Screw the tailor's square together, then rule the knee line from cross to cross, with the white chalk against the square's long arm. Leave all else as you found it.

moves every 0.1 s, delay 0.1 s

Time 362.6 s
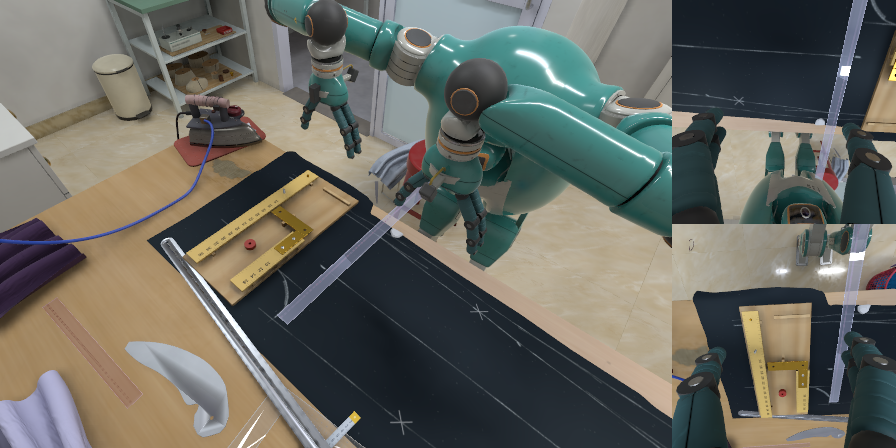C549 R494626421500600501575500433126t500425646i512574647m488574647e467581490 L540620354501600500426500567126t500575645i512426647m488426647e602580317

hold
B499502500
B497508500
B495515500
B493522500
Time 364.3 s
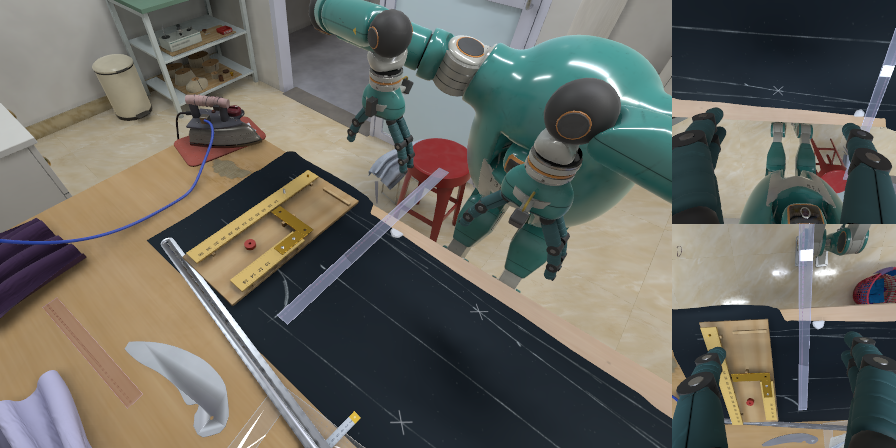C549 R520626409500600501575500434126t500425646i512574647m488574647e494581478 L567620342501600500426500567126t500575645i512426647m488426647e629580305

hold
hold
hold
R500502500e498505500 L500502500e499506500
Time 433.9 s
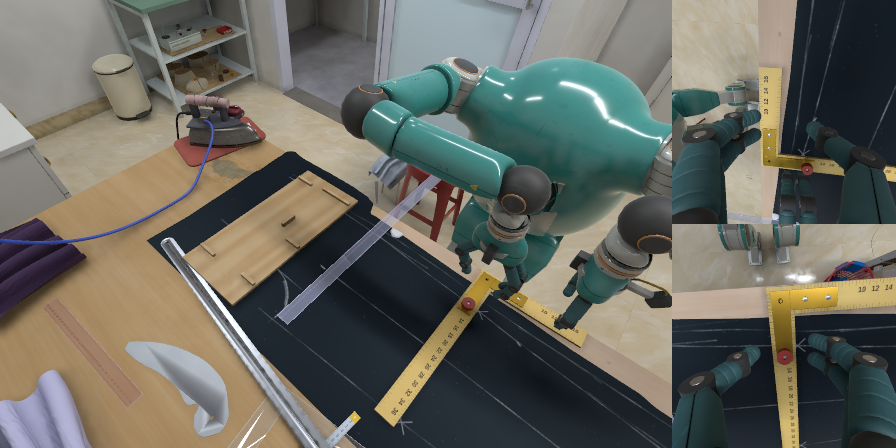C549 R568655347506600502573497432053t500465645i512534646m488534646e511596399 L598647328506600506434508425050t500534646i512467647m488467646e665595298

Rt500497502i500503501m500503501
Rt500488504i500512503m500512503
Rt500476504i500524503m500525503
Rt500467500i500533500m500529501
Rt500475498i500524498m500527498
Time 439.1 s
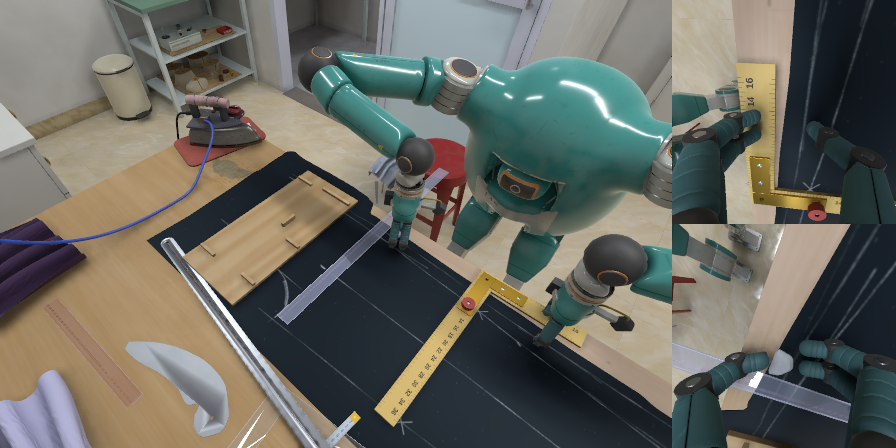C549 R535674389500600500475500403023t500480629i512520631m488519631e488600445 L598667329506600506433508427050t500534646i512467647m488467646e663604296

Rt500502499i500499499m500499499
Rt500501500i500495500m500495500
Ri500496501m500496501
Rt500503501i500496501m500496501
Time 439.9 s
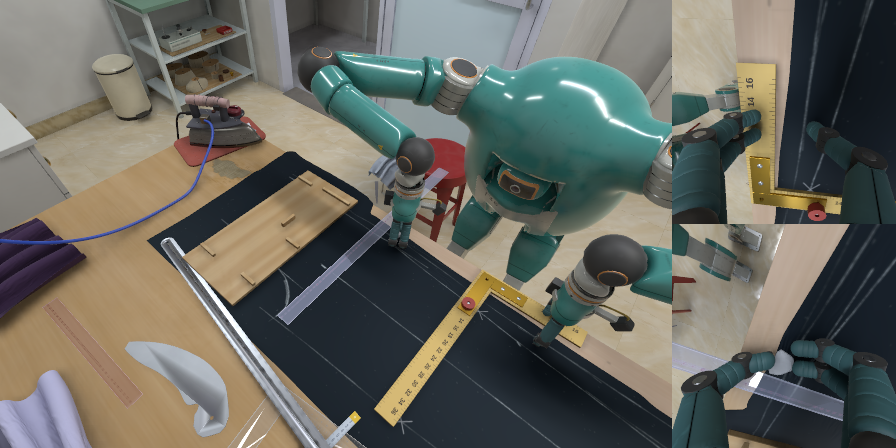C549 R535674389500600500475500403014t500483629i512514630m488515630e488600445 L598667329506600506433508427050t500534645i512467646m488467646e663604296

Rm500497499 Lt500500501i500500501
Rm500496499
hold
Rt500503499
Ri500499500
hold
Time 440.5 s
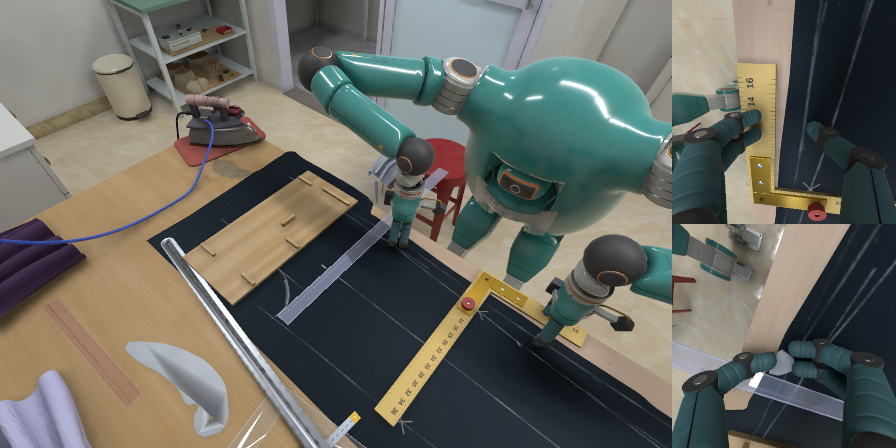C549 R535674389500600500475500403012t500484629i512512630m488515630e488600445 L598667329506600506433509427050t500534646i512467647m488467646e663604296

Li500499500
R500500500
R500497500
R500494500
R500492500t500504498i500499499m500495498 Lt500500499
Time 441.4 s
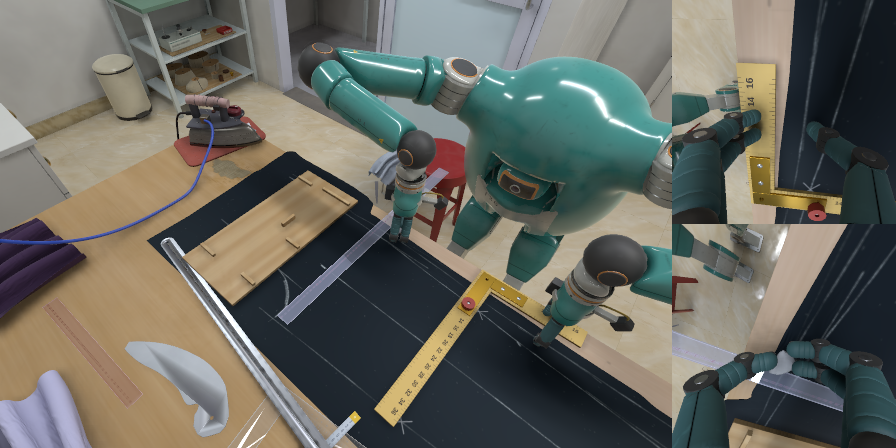C549 R535669389500600500475500403011t500485629i512511629m488515631e488598446 L598667329506600506433509427050t500534645i512467647m488467646e663604296

hold
hold
hold
R501496497t500506497i500498499m500491496
R502491494t500507496i500497499m500490495
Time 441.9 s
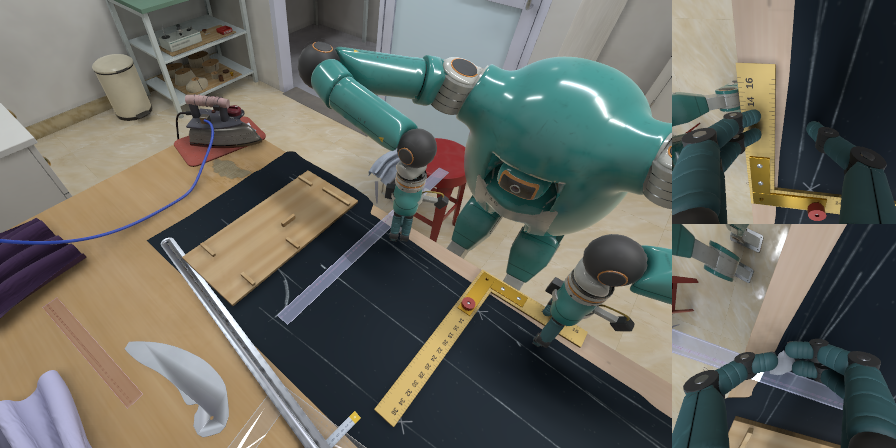C549 R535669389500600500475500403010t500486628i512509628m488515631e489597446 L598667329506600506433508427050t500534646i512467647m488467646e663604296

R505486488499500500500t500508496i500497499m500489495
R510483482498501499500t500508496i500497499e504490485
R517485473494504496500t500509496m500488494e505492482
R523490465490507493500t500510495i500497499m500487493
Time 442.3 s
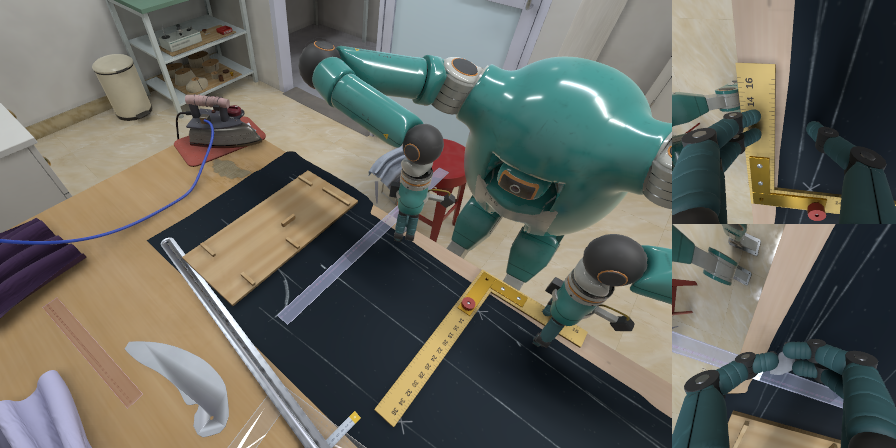C549 R538663383501600498474498404008t500486629i512507628m488516632e490594440 L598667329506600506433508427050t500534646i512467647m488467646e663604296

R526495462488509492500
R527498461487510491500 Lt500500499
R528500460486510490500t500508495m500487493
R528500461486510490500t500507496i500500501m500487494e506509478
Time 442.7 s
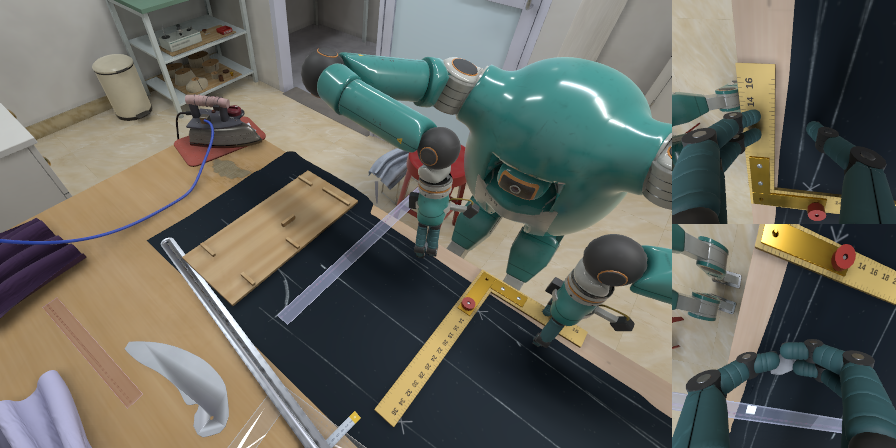C549 R550661365512597479460486410006t500487629i512504627m488516632e492597430 L598667329506600506433508427050t500534645i512467647m488467646e663604296

R529499461486510491500i500501501m500488494e507509476 Li500501500
R528500461487510491500t500506497e507511475 Lt500500501i500501500
R528501460487510490500e509514476 Li500501500
R527501462487510491500t500505497i500502500m500489494 Li500499500
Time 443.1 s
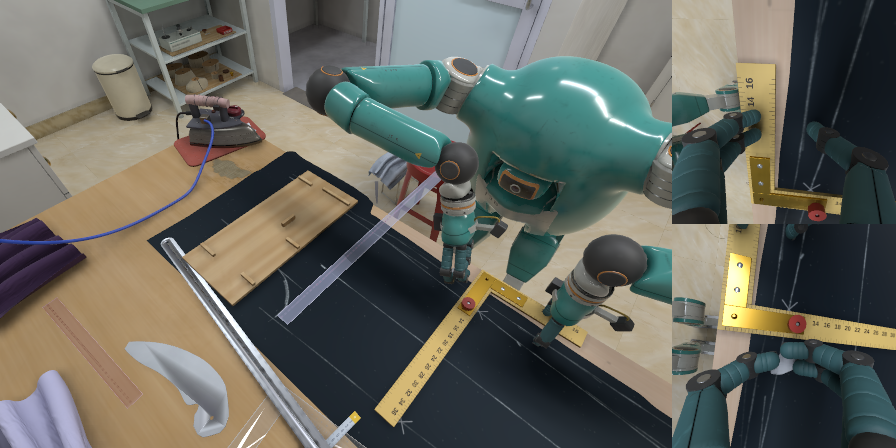C549 R563661348520589459444476421006t500487629i512505627m488516632e495602419 L598667329506600506433509427050t500534645i512467646m488467646e663604296

R523503467488508493500i500502501 Li500499500
R518508475491506494500t500505498
R509512486494504496500
R503514495t500505497
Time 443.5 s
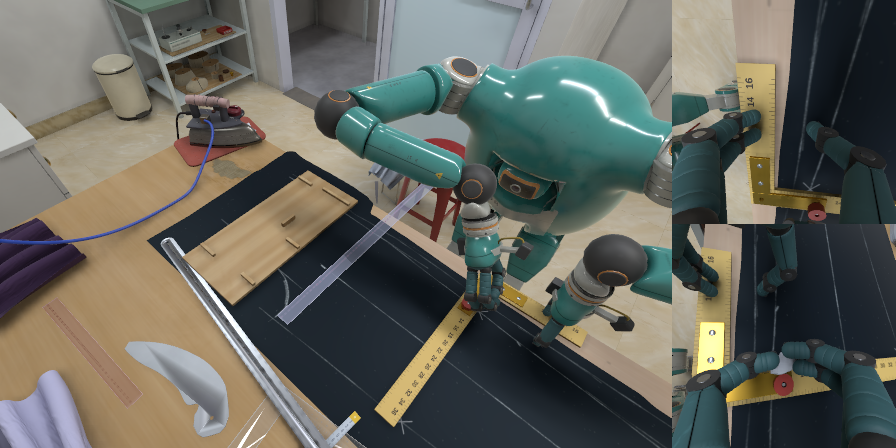C549 R572663335524579444433471431007t500487630i512506628m488516632e499610412 L598667329506600506433508427050t500534646i512467646m488467646e663604296

R500512500
R500508500
Li500500501
hold
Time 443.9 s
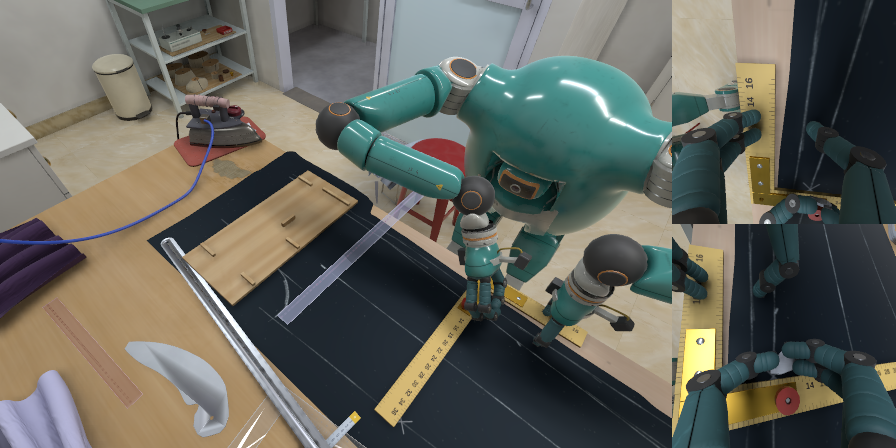C549 R573667334524578443432471432007t500487630i512506628m488516632e499613411 L598667329506600506433508427050t500534646i512467646m488467646e663604296

R499500500
Lt500501499
hold
hold
R501502502 Li500500499
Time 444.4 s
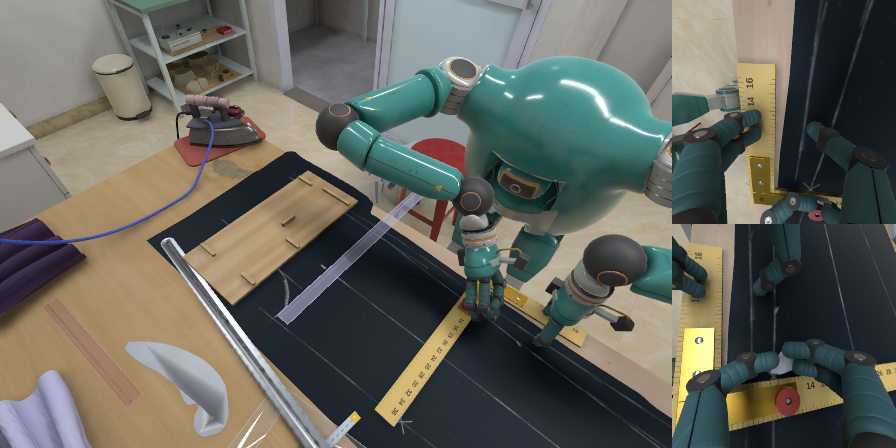C549 R572667334524578443432471432007t500487630i512506628m488516632e499613412 L598667329506600506433509427050t500535645i512467647m488467646e663604296

R501504503 Lt500499500
R501505504 Lt500499501
R500506504
R500506503 Li500500501
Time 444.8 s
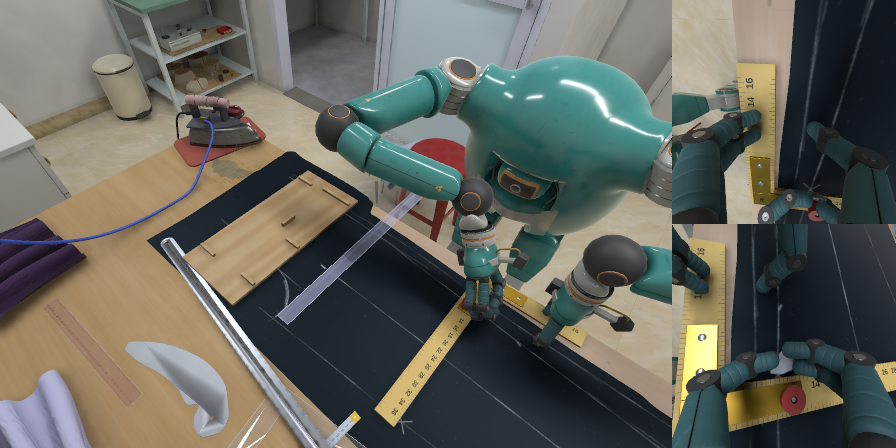C549 R573669336524578443432471432007t500487630i512506628m488516632e498615412 L598667329506600506433508427050t500534645i512467646m488467646e663604296

R500505501
R500503500
R499502500
hold
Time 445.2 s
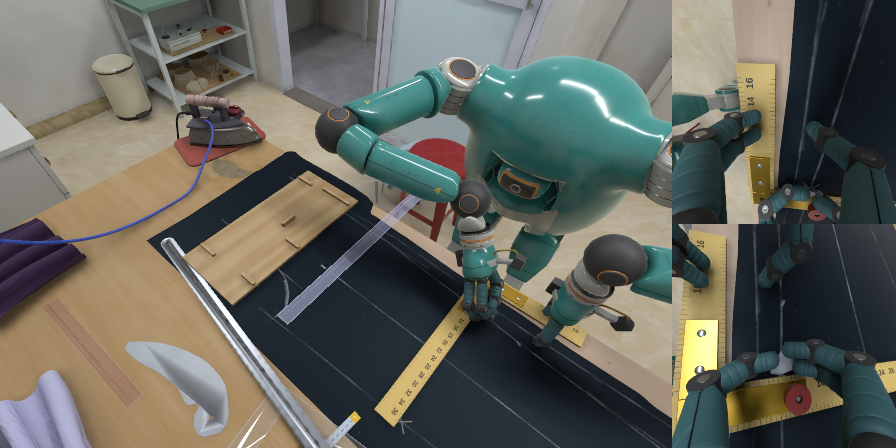C549 R573670336524578442432471432007t500487629i512507628m488516632e498616412 L598667329506600506433508427050t500534646i512467647m488467646e663604296

Rm500488493
R500501500
Rt500506497 Li500499500
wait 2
R500502500
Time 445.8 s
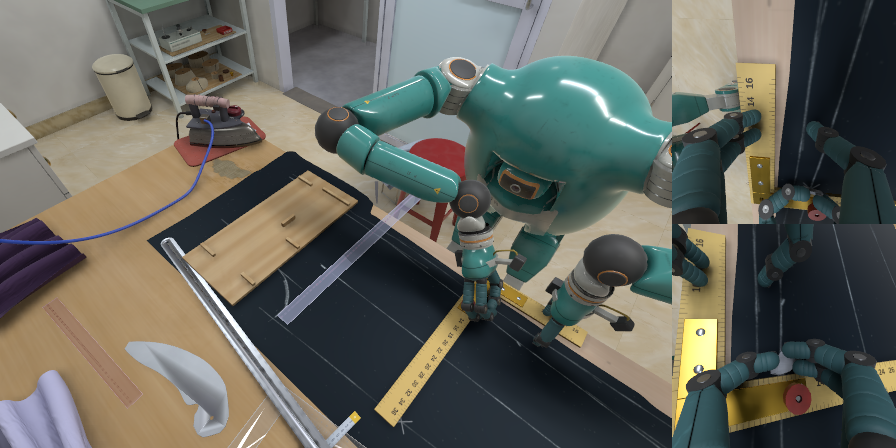C549 R572671336523578443432471432007t500487629i512507628m488516632e498616412 L598667329506600506433508427050t500534646i512467647m488467646e663604296

hold
Lt500501499
hold
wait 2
R500502500
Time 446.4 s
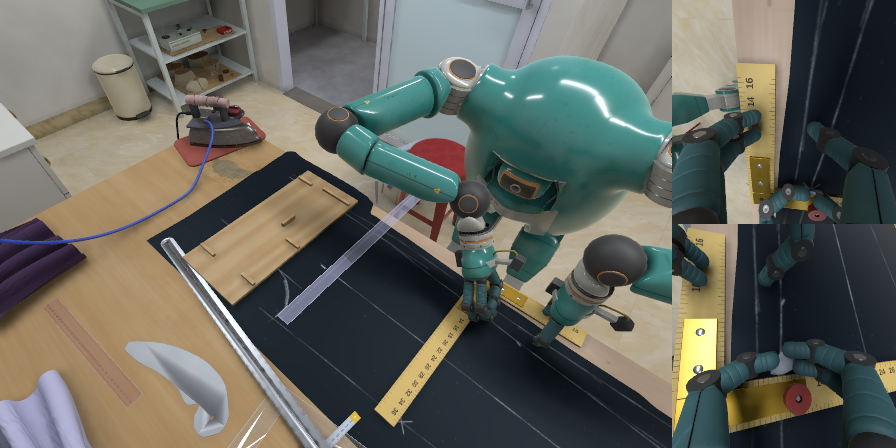C549 R573671336523578443433471432007t500487629i512507628m488516632e498616412 L598667329506600506433509427050t500535645i512467646m488467646e663604296

Lt500499501
hold
hold
hold
R498502498e501498499
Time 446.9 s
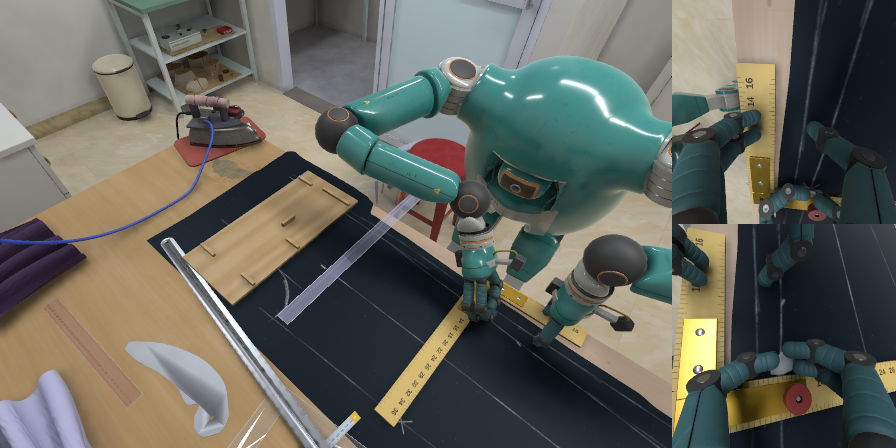C549 R573671336523578443433471432007t500487629i512507628m488516632e498616412 L598667329506600506433508427050t500534646i512467647m488467646e663604296

R494502494e500496500
R489501489t500504498
R486501485t500502500i500502501m500491495
R483501482t500501500
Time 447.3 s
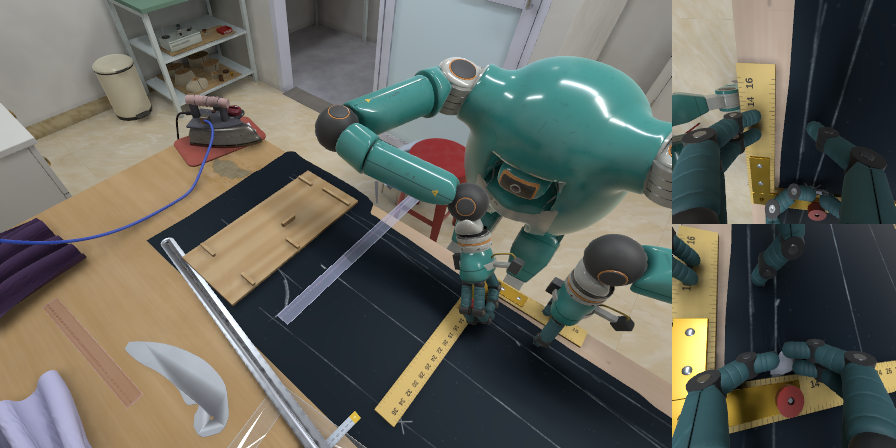C549 R570671333524578443433471432007t500487629i512507628m488516632e498614413 L598667329506600506433508427050t500534646i512467647m488467646e663604296

R481501481500500500500i500502501
R482501482
R486500485t500504498
R492500491t500505497 Lt500500499
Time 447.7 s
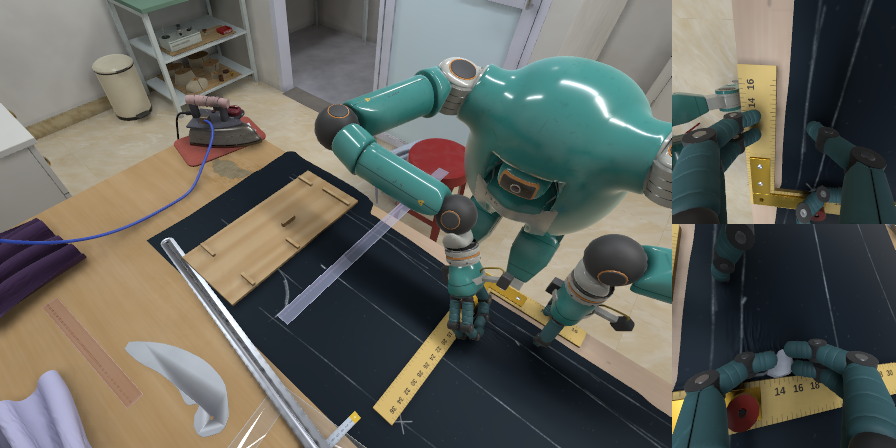C549 R563671325524579443433471432010t500484631i512509629m488514631e498614412 L598667329506600506433508427050t500534646i512467647m488467646e663604296

Rt500506497i500499500
hold
Rt500505497
Rm500493497
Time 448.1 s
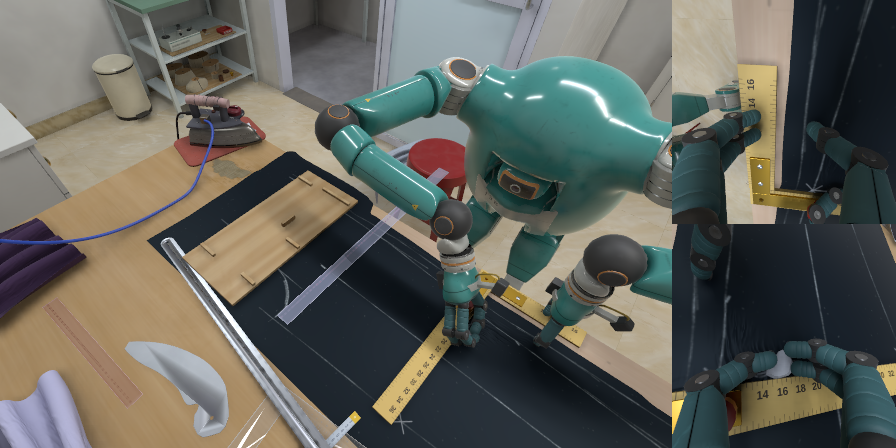C549 R561671324523579443433471432009t500485631i512508629m488514631e498614412 L598667329506600506433508427050t500534645i512467646m488467646e663604296

Ri500501500 Lt500500501
R500500499 L501501501500499500500
R500500498
L501501501500499500500
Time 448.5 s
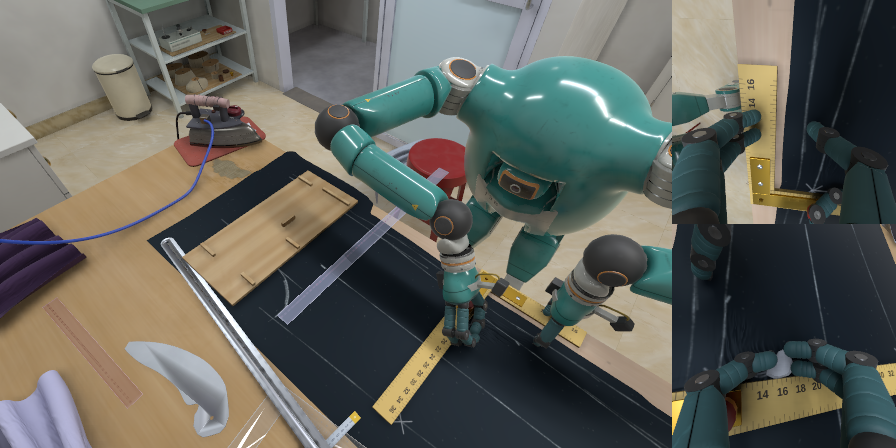C549 R561671324523579443432471432009t500485631i512508629m488514631e498614412 L598667329506600506433508426051t500535646i512467647m488467646e663604296

L501501501t500499500
hold
hold
R498500497
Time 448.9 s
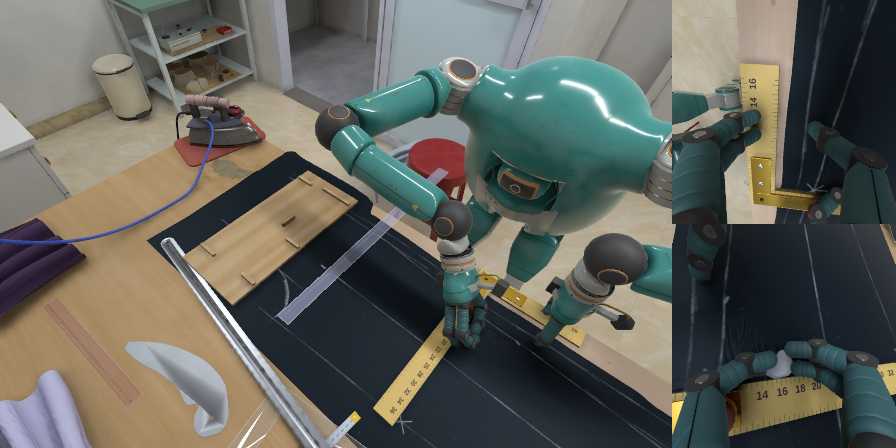C549 R561671324523579443432471432010t500485631i512509629m488514631e498614412 L598667329506600506434508426051t500535646i512467647m488467646e664604296

R495500493 Lt500498499
R491500489e501496498
R487500486t500505497m500494498
R485500484 Lt500499500
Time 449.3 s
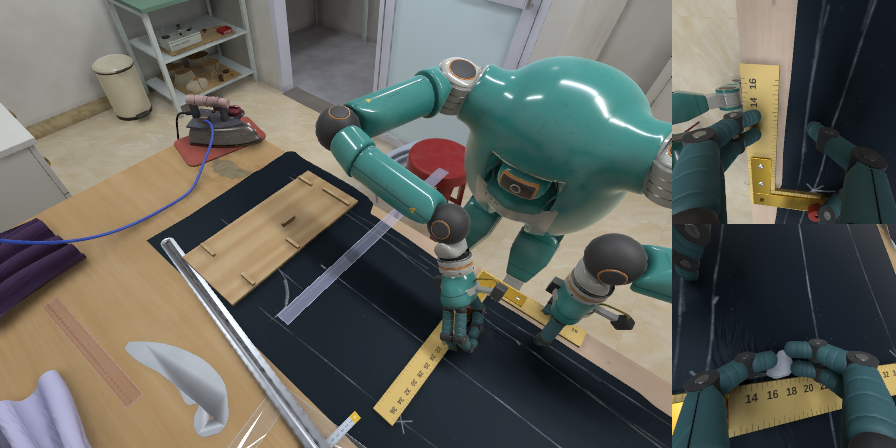C549 R558671320523579443432471432009t500485631i512509629m488514631e499613411 L598667329506600506434509426050t500534645i512467646m488467646e663604296

R485500483
R483500482
R483500481
R485500483
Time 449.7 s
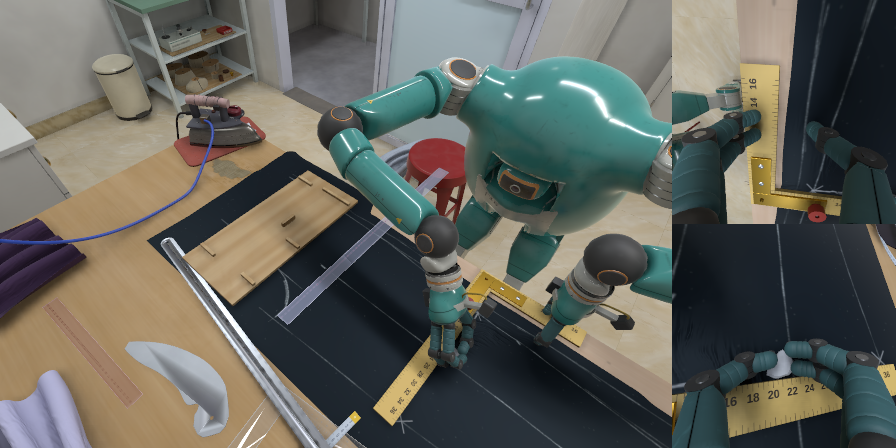C549 R551671312523579443432471432009t500485631i512509629m488514631e500614409 L598667329506600506434509426049t500534645i512467646m488467646e663604296

R487500486 Lt500500501
R492500492500500500500t500506496i500499500e502498497
hold
hold
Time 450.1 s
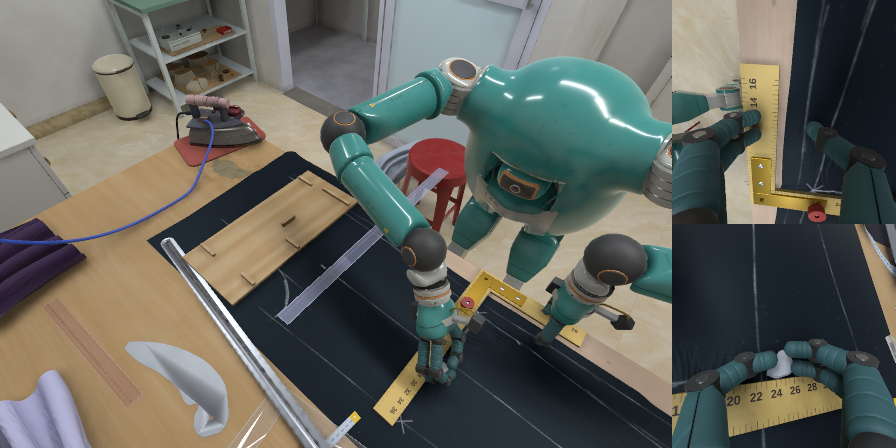C549 R547671307524579443433471432009t500485630i512508629m488514632e501614408 L598667329506600506434508426049t500533646i512467647m488467646e664604296

Rm500493497
hold
R501500501500500499500
R503499503499500498500
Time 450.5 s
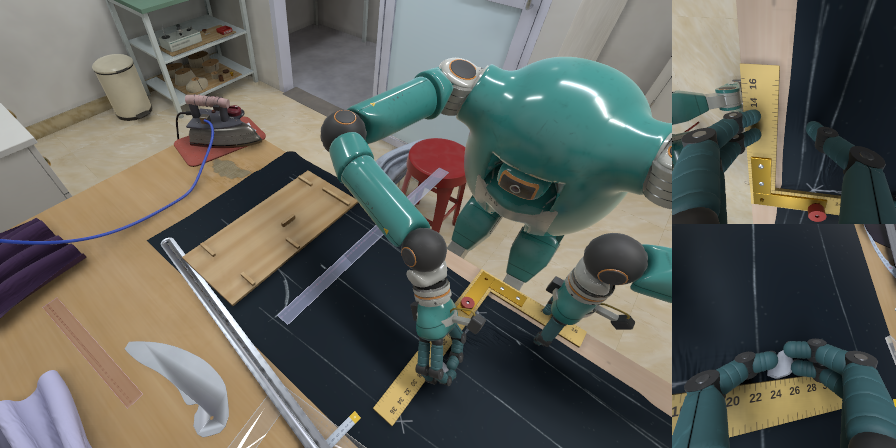C549 R547671307524579443433471432009t500485630i512508629m488514632e501614408 L598667329506600506434508426049t500533646i512467647m488467646e664604296

R507499507498500497500 Lt500501500
R510499511498500496500t500506496 Li500501500
R511499514498500496500
R512499515498500496500
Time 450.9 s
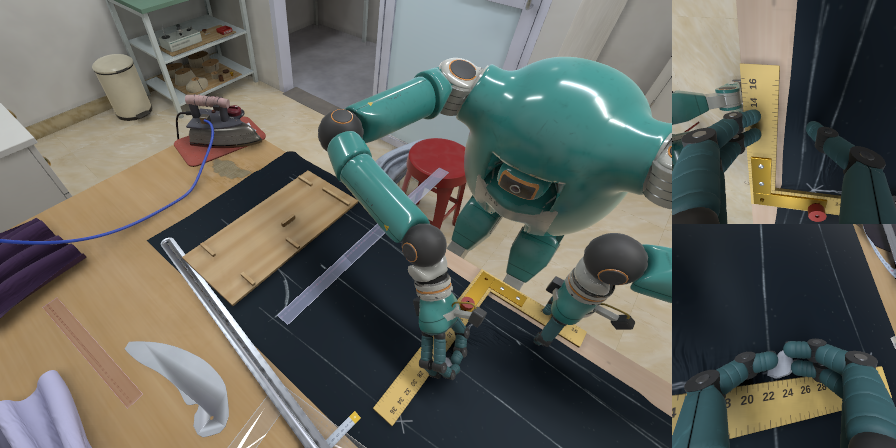C549 R550671311527576441431473433008t500486629i512508629m488514632e499616411 L598667329506600506434508426050t500534646i512467647m488467646e664604296

R513499515497500495500t500506497i500499499m500492496 Lt500501499
R513500514497500495500m500491496
R511501513
R509500510499500498500
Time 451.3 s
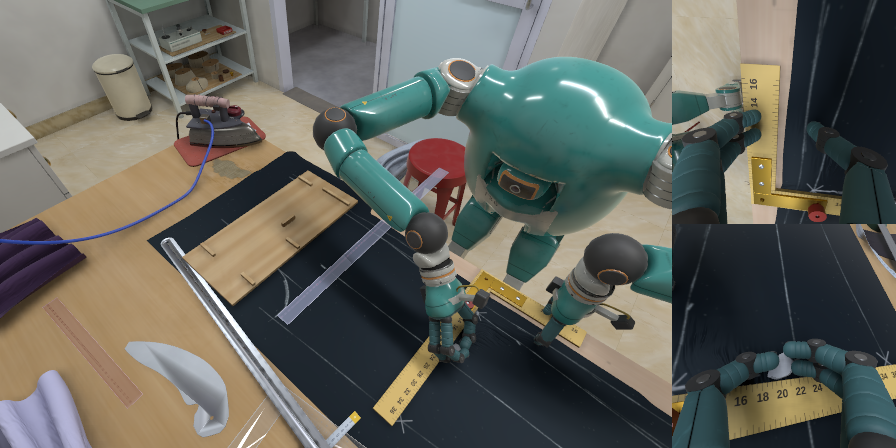C549 R556670318532572438429475434007t500487629i512507628m488515632e496618416 L598667329506600506434509426050t500535645i512467647m488467646e664604296

R506501506e499498502
R503501504e500497500 Lt500499501
hold
hold
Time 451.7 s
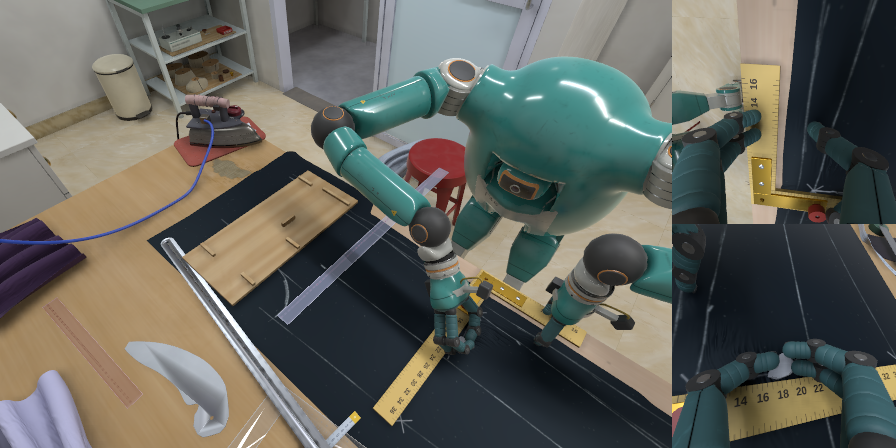C549 R558670320533571437429475434007t500487629i512507628m488515632e496618417 L598667329506600506434509426050t500535645i512467647m488467646e663604296

hold
hold
R498501497i500499500m500490495
R495501495 Li500499500
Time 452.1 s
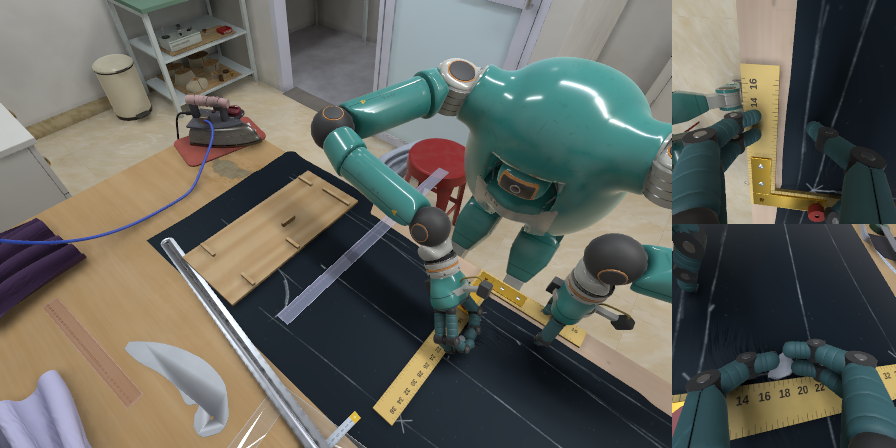C549 R558670320533571438429475434007t500487629i512507628m488515632e496618416 L598667329506600506434508426050t500534646i512467647m488467646e664604296

R492501492
R490500490
R488500487
R487500486
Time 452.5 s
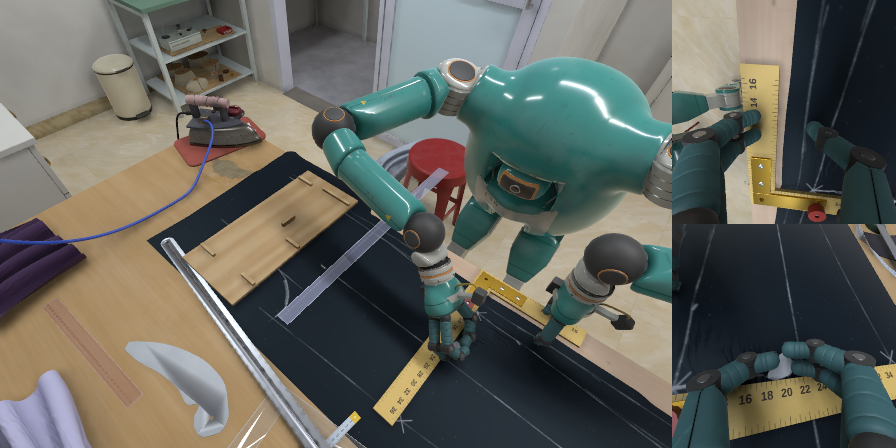C549 R554671316533571438429475434006t500487629i512506628m488514632e496618415 L598667329506600506434508426050t500534646i512467647m488467646e664604296

R487500485t500505498i500501500m500491495
R487500485t500504498 Lt500500499
R486500485
R486501485 Li500501500
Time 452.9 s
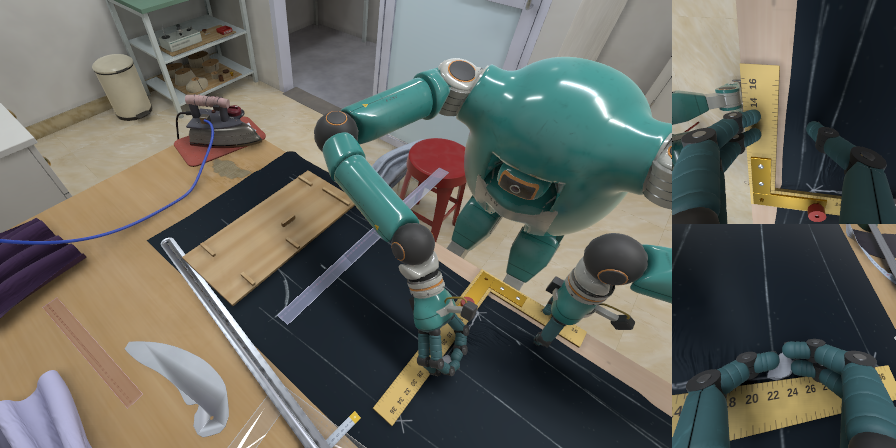C549 R548671309533571438429475434007t500487629i512507628m488514632e498619413 L598667329506600506434508426050t500534645i512467646m488467646e664604296

R487501485e505501492
R487501486e505501492
R488500488t500503499i500501501m500492496e504502494 Lt500500501
R490501490t500501499i500502501m500494496e504503494
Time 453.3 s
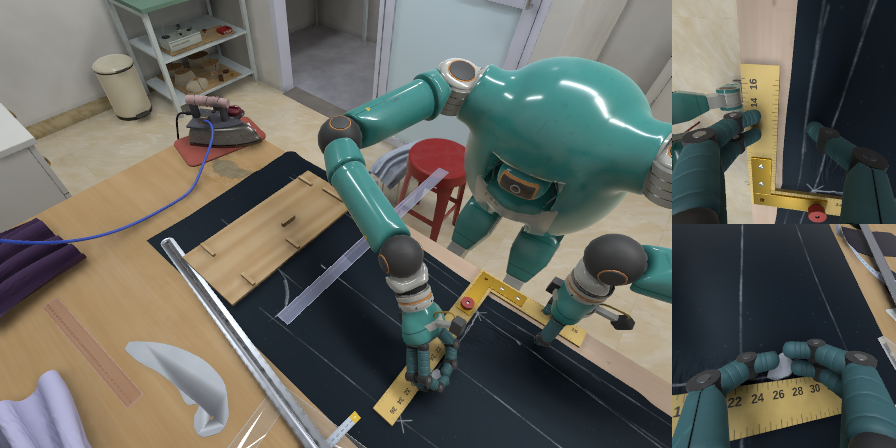C549 R543671303533571438429475434007t500487630i512507628m488514632e500620410 L598667329506600506434509426050t500534645i512467646m488467646e663604296

R494501494500500500500m500493496
Rt500502499
Rm500494497
Rt500504498 Li500499500
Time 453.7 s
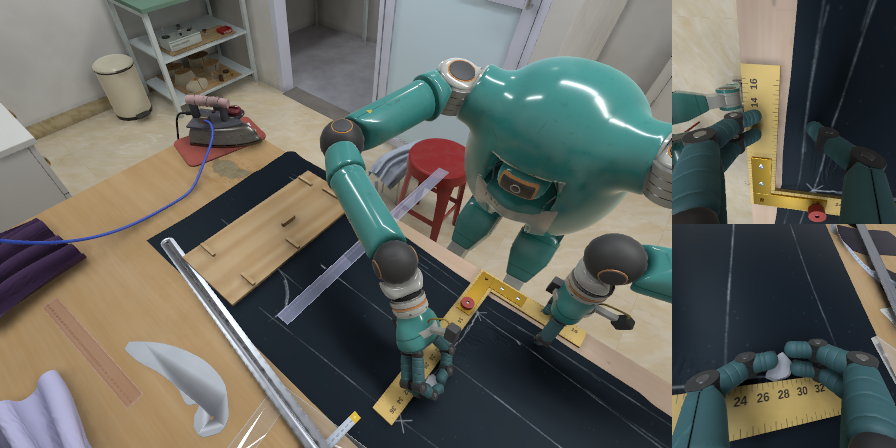C549 R541671301533571438429475434008t500485630i512509629m488513631e501620409 L598667329506600506434508426050t500534646i512468646m488467646e664604296

hold
R499500499
R497500497
R495500494
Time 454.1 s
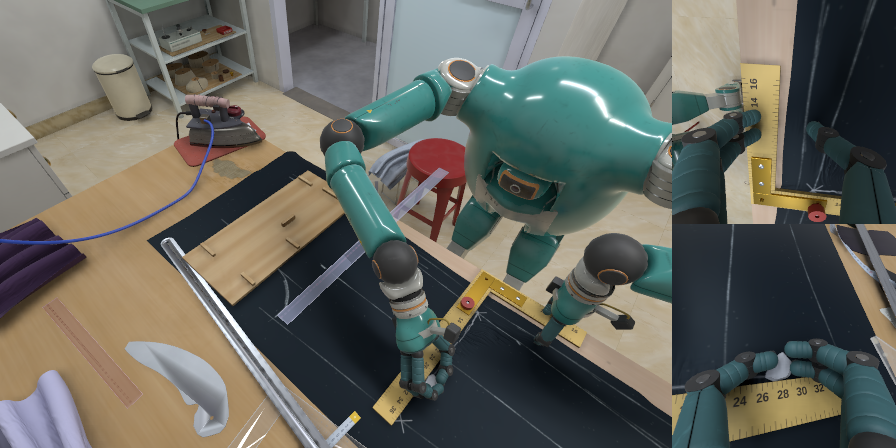C549 R540671301533571438429475434008t500486630i512509629m488513631e501620409 L598667329506600506434508426050t500534646i512467646m488467646e664604296

R492500490
R489500487
R487501486
R485501484
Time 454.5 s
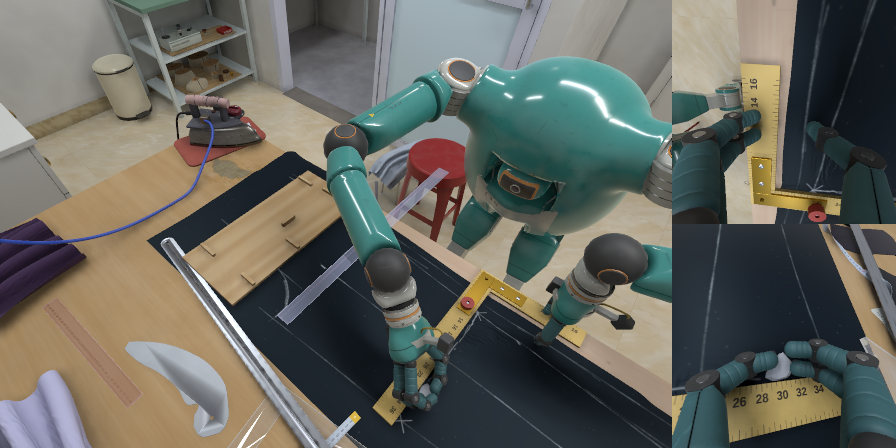C549 R536671296533571438429475434008t500486630i512509629m488513631e503622405 L598667329506600506434508426050t500534646i512467646m488467646e664604296

R485501484
R486500485500500500500
R486501484
R485501483
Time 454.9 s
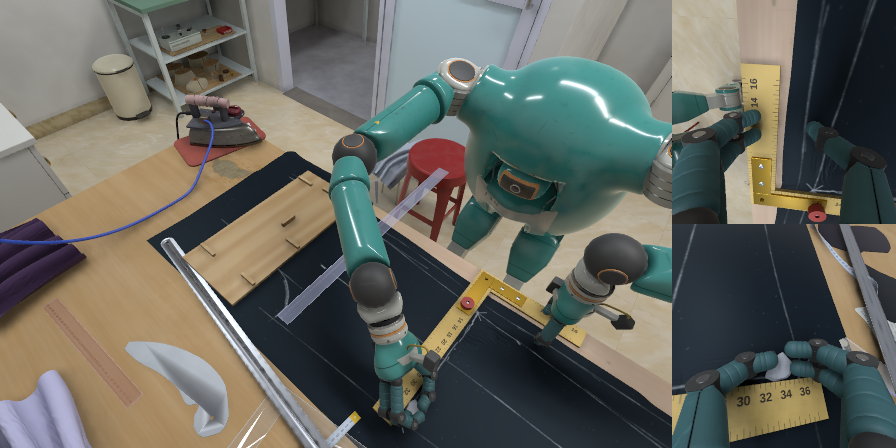C549 R530671289533571438429475434008t500486630i512509629m488513631e509625400 L598667329506600506434508426050t500534646i512467646m488467646e664604296

R487501485
R489500488500500500500
R494500493 Lt500501499
R498501498
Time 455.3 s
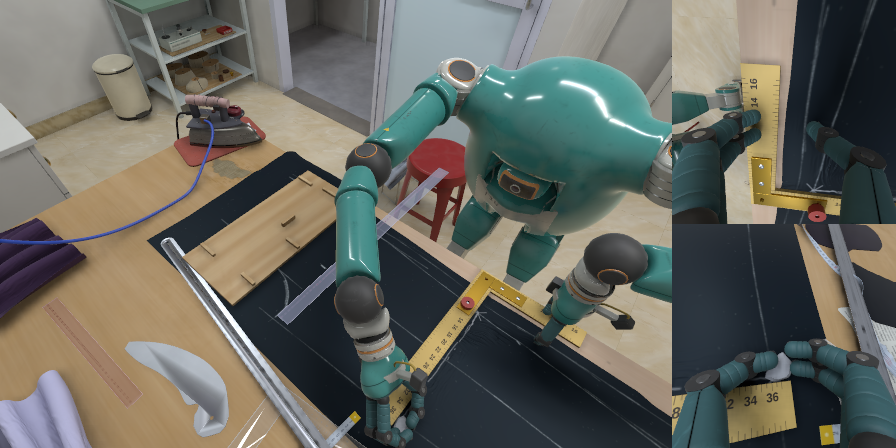C549 R525671284533571438429475434008t500486630i512509629m488513631e515625394 L598667329506600506434508426050t500534645i512467646m488467646e664604296

hold
hold
Lt500499500
Lt500499501
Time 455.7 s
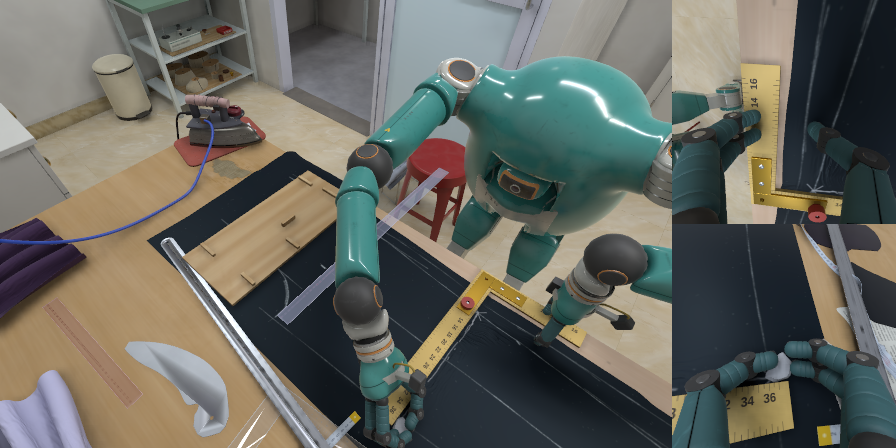C549 R525671284533571438429475434008t500486630i512509629m488513631e514625394 L598667329506600506434509426051t500535645i512467646m488467646e663604296

R501500501
R504500505499500501500 Li500500501
R507500508498500501500
R510500510498500501500e485496514
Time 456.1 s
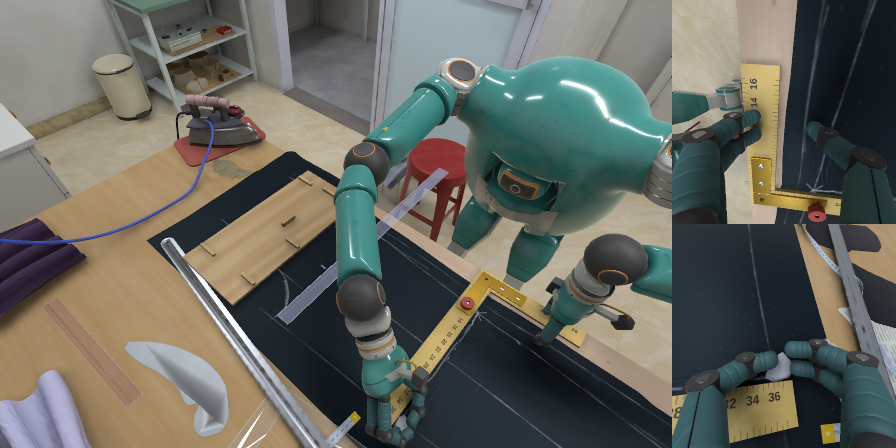C549 R527671286532571437429473434008t500486630i512509629m488513631e511625397 L598667329506600506434508426050t500534646i512467647m488467646e664604296

R512500512499500501500
R513500514 Li500500499
R514500515
R514501515500500500500
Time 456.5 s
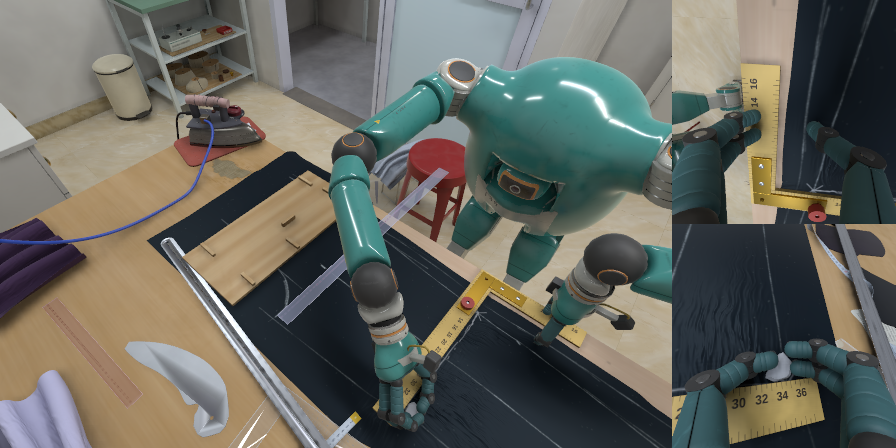C549 R533671292531570436430472435008t500486630i512509629m488513631e505623403 L598667329506600506434508426050t500534646i512467646m488467646e663604296

R514501515
R514501515 Li500500501
R514500515
R514500515
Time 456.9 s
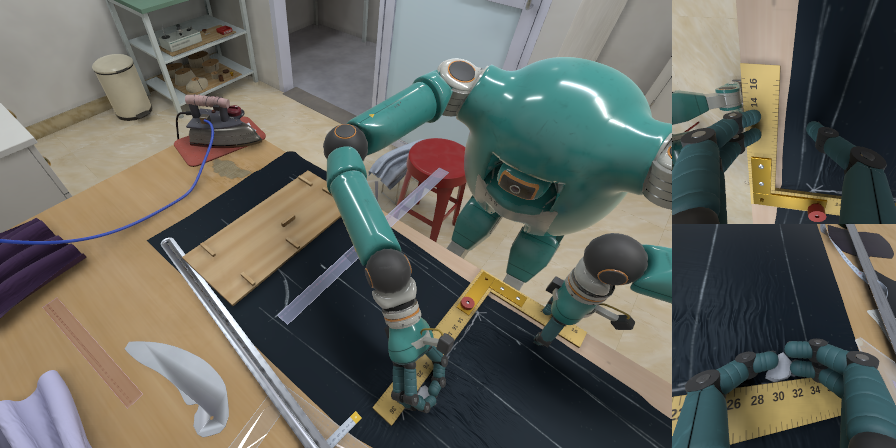C549 R538671298531570436430472435008t500486630i512509629m488513631e502621407 L598667329506600506434508426050t500534646i512467647m488467646e664604296

R513500514e494492508
R511500512t500504497i500499500m500495498
R508500508
R503501503500500500500
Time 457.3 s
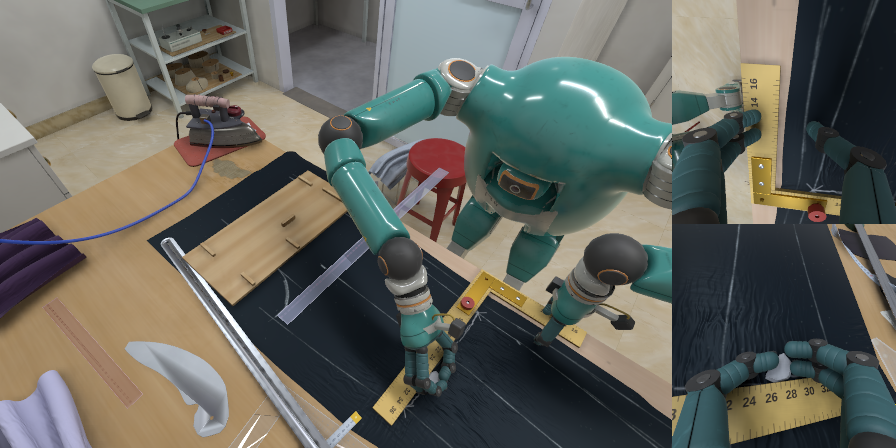C549 R543671303532570436430472435007t500487629i512508629m488513631e500619410 L598667329506600506434508426050t500534646i512467647m488467646e664604296

hold
R500501500
hold
R500499500
